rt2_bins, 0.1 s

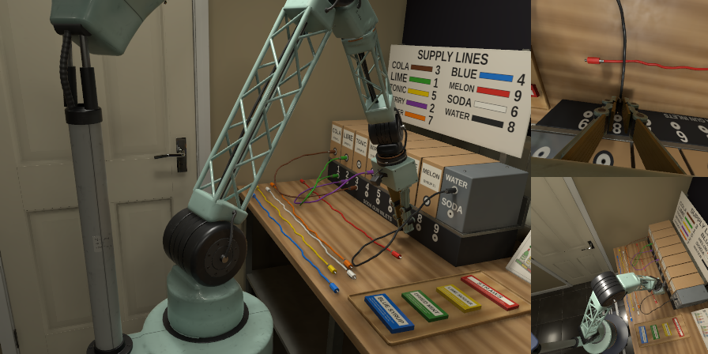R 240 -697 69, 0 -34 -94, 100 -1 0, 15. Base. Camera -791 156 638, 89 -32 -32, -33 -94 2

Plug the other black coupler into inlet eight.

0 128 122 128 128 128 128 255 128 128 128
